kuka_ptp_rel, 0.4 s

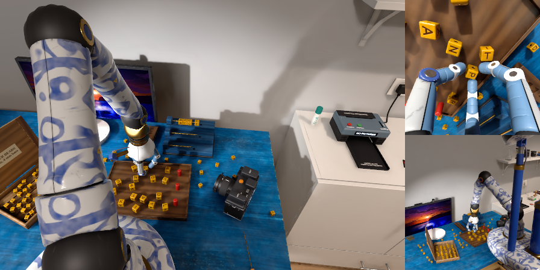R joints -21 44 -17 116 36 20 -28, 484 58 34, 8 2 -100, 99 7 8, 25, tips 0 -21 147, 18 10 146, -18 10 147. Torso joints 589. Base. Camera -78 -167 731, 73 3 -68, 7 -100 3

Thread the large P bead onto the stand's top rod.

GRIP(4.0)
SET_thumb({thumb_x 0.0, thumb_y 7.2, thumb_z 0.1})
SET_index({index_x -3.5, index_y -2.2, index_z -0.1})
SET_middle({middle_x 5.5, middle_y -2.2, middle_z 0.0})
